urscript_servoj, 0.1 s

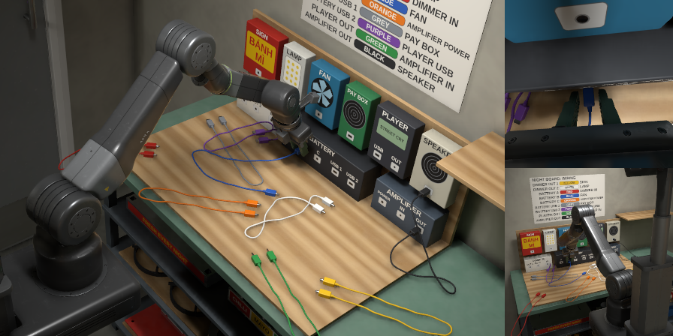R joints -10 61 61 -6 33 13, 793 44 67, 42 1 -91, 2 -100 -1, 28. Torso joints 484. Base. Camera -457 -1138 1357, 53 58 -63, 77 -63 7
servoj([-0.1663, 1.0629, 1.0623, -0.1069, 0.5836, 0.2283])
rq_move(190)
set_torso([0.484])
set_base([0.000, 0.000, 0.0000])

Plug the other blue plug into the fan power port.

servoj([-0.1745, 1.0302, 1.1115, -0.1397, 0.5721, 0.2924])
set_base([0.000, 0.000, -0.0001])
